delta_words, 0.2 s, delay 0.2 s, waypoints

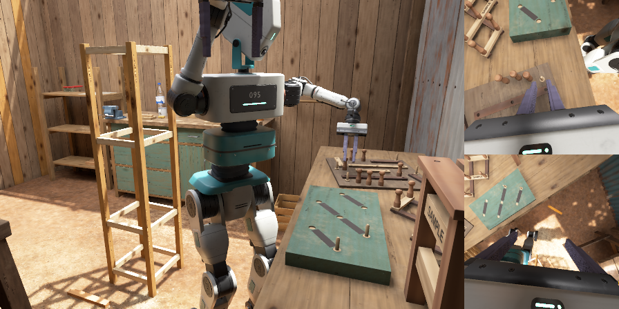R 1 -29 833, 0 100 0, -87 0 -50, 128. L 521 413 1379, -17 86 -47, -94 0 33, 26. Base. Camera 515, 0 27 96, 100 1 0

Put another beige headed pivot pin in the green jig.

R right 1 L left 8 down 37 near 20 tipaway 0 B499500500
